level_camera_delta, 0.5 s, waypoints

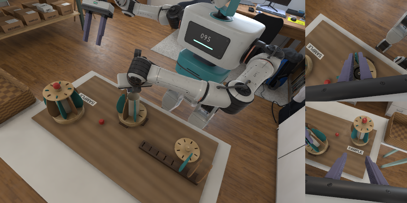R -237 374 675, -19 81 -55, -94 0 33, 56. L -39 504 515, -13 84 53, 97 0 23, 15. Base. Camera 656, 9 75 66, 99 -11 0

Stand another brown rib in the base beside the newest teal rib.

R500500500 L536450458492510499509 B500500500
